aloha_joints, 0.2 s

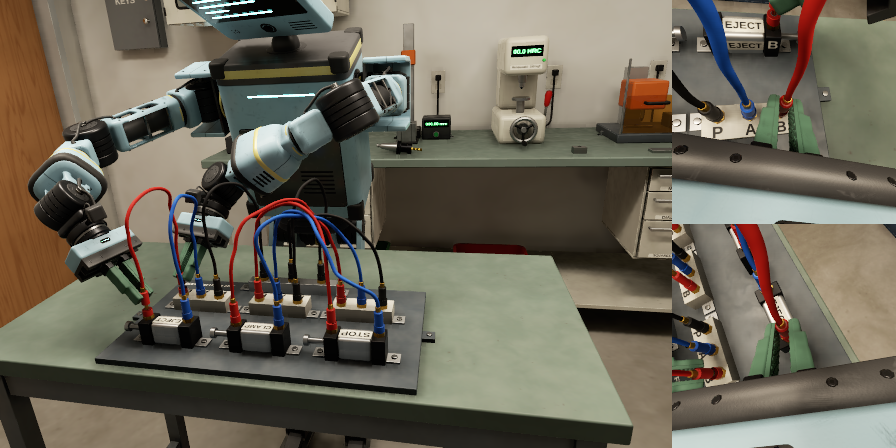R joints 94 32 -90 65 -57 49 -60, 630 -113 102, 18 70 -69, 97 -25 -1, 12. L joints 109 -2 -117 95 -141 65 105, 508 -103 82, 69 -19 -70, -27 -96 1, 12. Torso joints 478. Base. Camera 1275 401 478, -91 -23 -34, -22 97 -6
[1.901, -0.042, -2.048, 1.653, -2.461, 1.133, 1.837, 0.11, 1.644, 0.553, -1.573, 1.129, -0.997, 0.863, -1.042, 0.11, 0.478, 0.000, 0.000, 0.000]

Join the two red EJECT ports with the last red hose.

[1.898, -0.043, -2.050, 1.648, -2.453, 1.128, 1.829, 0.00, 1.642, 0.549, -1.579, 1.124, -1.004, 0.863, -1.039, 0.00, 0.477, 0.000, 0.000, 0.000]
